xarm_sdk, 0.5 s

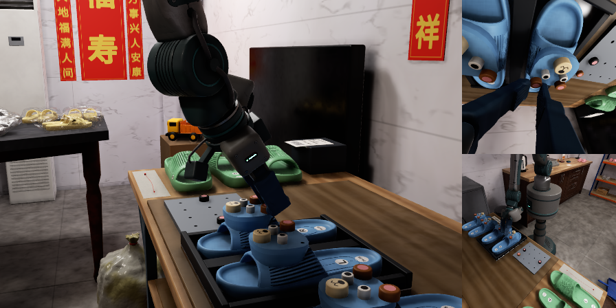R 473 383 106, 41 44 -80, -46 85 23, 17. Camera 489 -287 322, -11 97 -22, 99 11 0
arm.set_servo_cartesian([472.7, 383.5, 106.0, 163.9, 33.4, -160.6])
arm.set_gripper_position(164)

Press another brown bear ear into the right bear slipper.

arm.set_servo_cartesian([472.0, 383.3, 95.4, 163.9, 33.2, -160.5])
arm.set_gripper_position(133)
